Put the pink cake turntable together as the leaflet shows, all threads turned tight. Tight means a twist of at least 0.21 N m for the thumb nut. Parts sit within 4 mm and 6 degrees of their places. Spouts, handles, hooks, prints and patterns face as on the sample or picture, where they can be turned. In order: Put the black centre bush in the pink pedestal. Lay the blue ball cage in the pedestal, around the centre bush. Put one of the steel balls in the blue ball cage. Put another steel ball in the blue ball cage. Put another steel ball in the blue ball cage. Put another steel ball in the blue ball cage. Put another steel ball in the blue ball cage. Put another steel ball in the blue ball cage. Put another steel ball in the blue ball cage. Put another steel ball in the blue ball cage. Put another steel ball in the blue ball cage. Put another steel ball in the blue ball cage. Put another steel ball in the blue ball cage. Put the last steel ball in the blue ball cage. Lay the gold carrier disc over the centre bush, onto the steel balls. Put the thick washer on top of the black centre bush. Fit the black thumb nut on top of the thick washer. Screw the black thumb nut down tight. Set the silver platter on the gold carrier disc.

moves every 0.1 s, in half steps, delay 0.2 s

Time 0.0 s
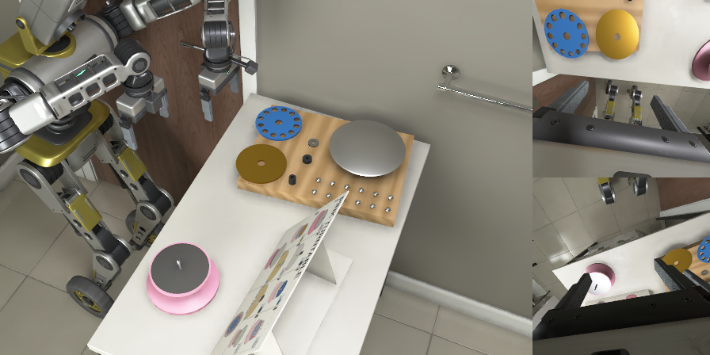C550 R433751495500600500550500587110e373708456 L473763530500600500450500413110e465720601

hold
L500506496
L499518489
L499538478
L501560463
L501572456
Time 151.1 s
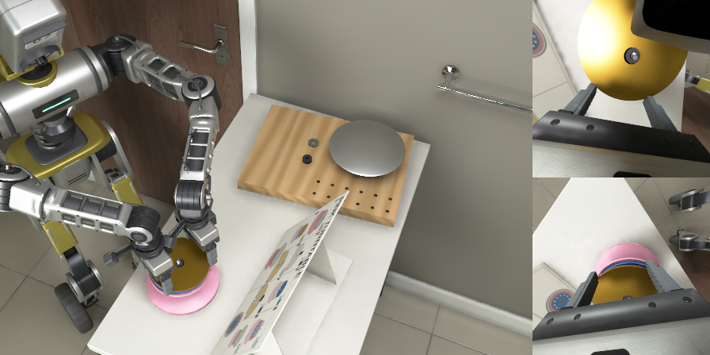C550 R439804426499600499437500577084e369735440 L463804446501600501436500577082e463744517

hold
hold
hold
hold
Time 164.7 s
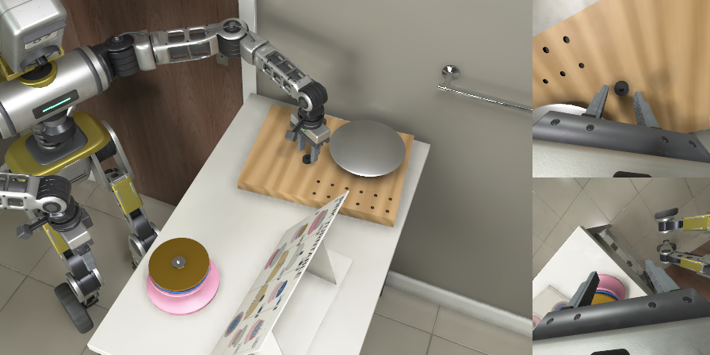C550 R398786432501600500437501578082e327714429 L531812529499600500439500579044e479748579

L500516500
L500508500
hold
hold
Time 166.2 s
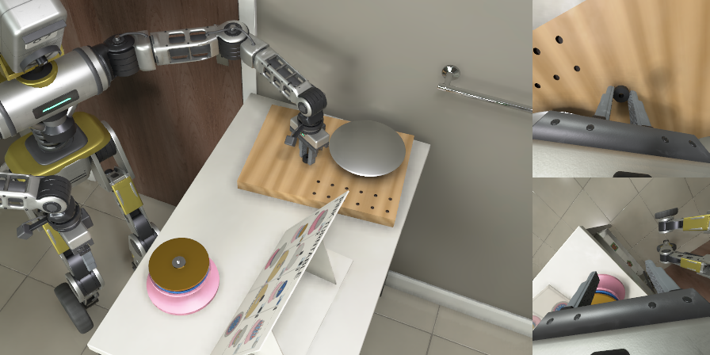C550 R398786432501600500437501578082e327714429 L530814529500600500438500579026e479749579

L451480441500452500500
L446486437500440500500e503488479
L445486436499432502500e503486476
L443486437499428502500e505488467
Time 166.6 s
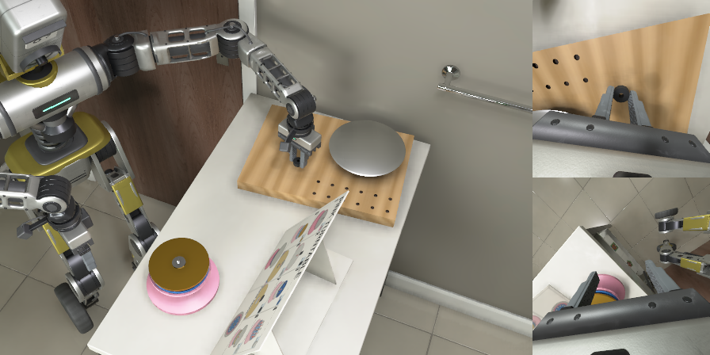C550 R398786432501600500437501578082e327714429 L522809519500600500422500562026e480748578

L445488439502428501500
L446488437502430501500
L445486436500430500500
L445488436500428500500
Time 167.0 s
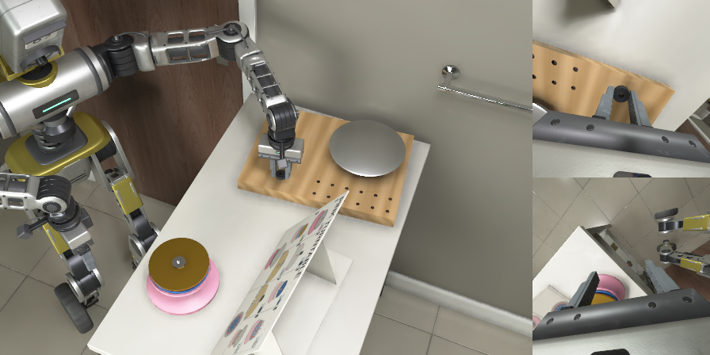C550 R398786432501600500437501578082e327714429 L508806504500600501400500508026e481745569

L446486437499428502500e498488453
L446488437499428502500e495482451
L446486437500428500500
L445486436500428500500
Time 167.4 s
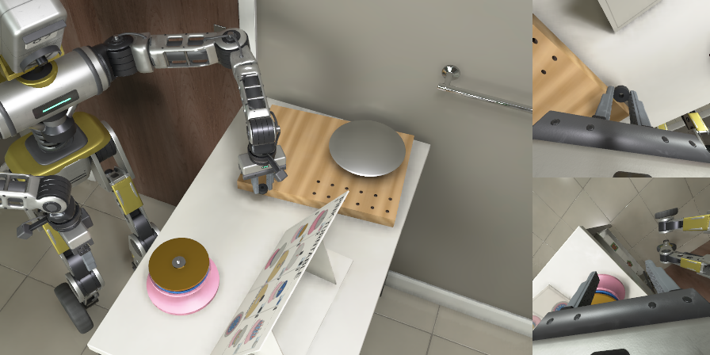C550 R398785432501600500437501578082e327714429 L496803490500600500410500456026e480742558

L445486436498430499500
L446488437500430500500
L446486437500428500500
L446488437500428500500e478484441
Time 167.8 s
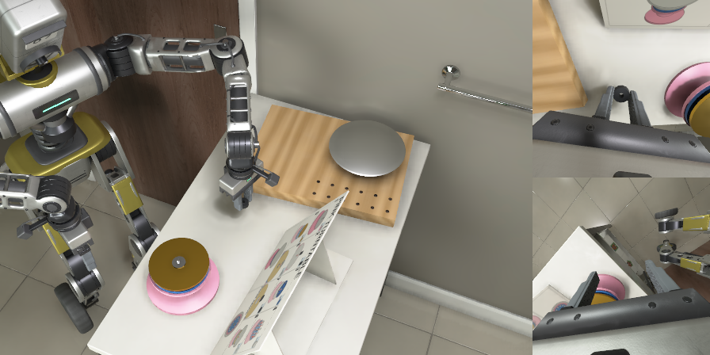C550 R398786432501600500437501578082e327715429 L486801477500600500440500420026e478740549

L446488437498428499500
L446486437497428500500
L446486437499430502500
L445486436500430500500
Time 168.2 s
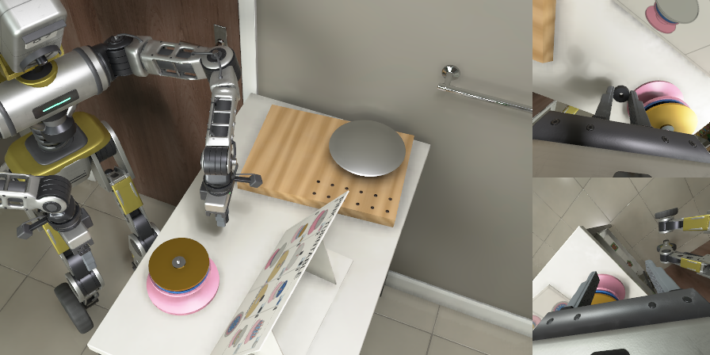C550 R398785432501600500437501578082e327714429 L474798463500600500491500400026e474738535

L445486436500428500500e455488436
L446488437500428500500e449486440
L448490438498430499500
L454498446498436499500
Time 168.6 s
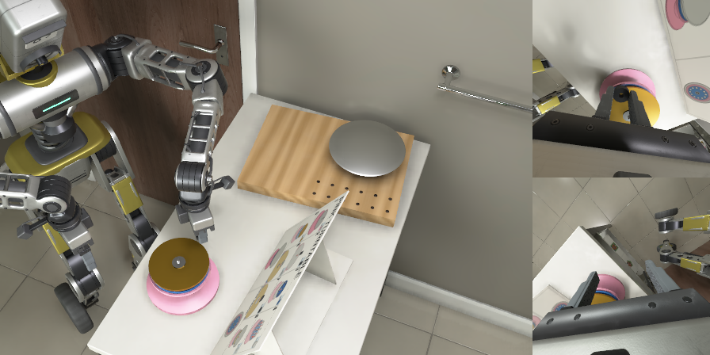C550 R398786432501600500437501578082e327714429 L461795449500600500543501410026e465736521

L462504456500444500500
L475510473499460502500
L488512487499476502500
L498508496500490500500
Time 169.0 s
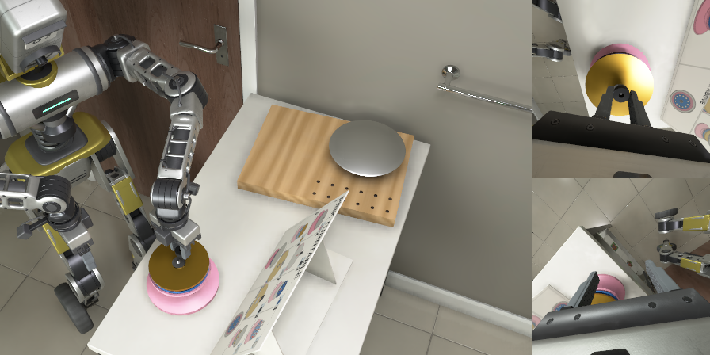C550 R398786432501600500437501578082e327714429 L451794437500600500580500441026e454736509

hold
L500500500
L500500500500500500500
hold
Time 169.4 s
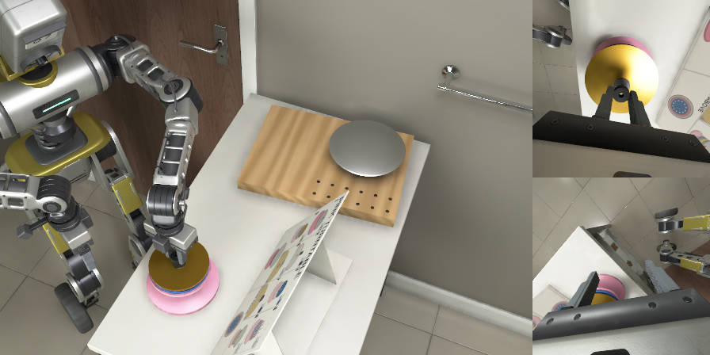C550 R398786432501600500437501578082e327714429 L450796436500600500586500450026e452737508

hold
L502506504
L503514505
L502516504
L502512501
L502510501
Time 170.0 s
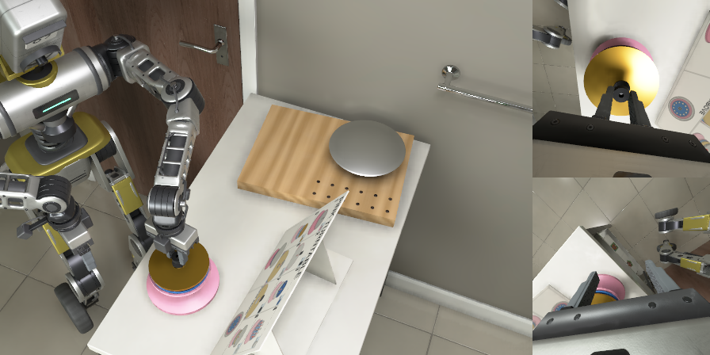C550 R398786432501600500437501578082e327715429 L450798436500600500586500450026e453738508

L502510501
L500506500
hold
hold
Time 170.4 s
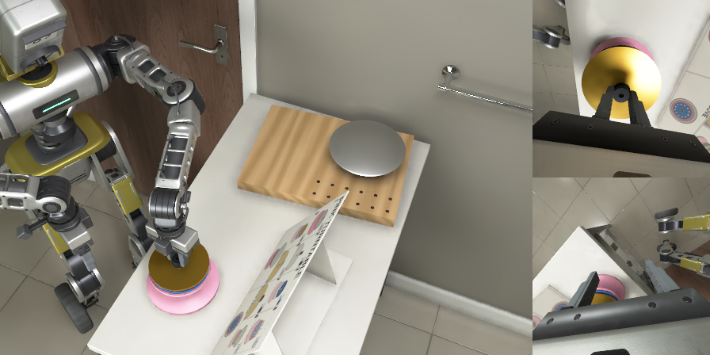C550 R398786432501600500437501578082e327714429 L450799436500600500586500450026e454739508

L502502501500524500500
L502502501500550500500
L502502501500578500500e500498500
L502502501500602500500
L502502501500612500500
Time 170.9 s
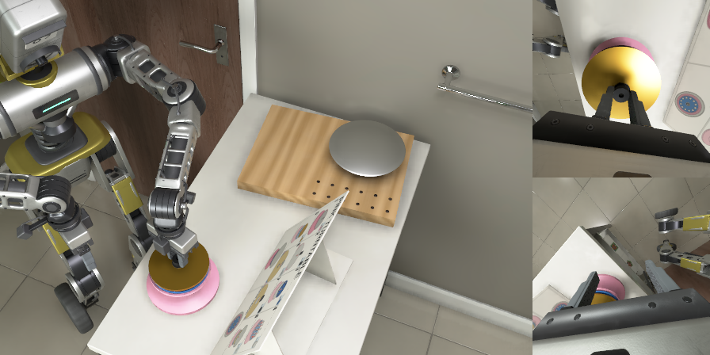C550 R398786432501600500437501578082e327715429 L450799436500600500576500435026e454740508

L502502501500612500500
L502502501500612500500e502504501
L502502501500614500500
L502502501500614500500
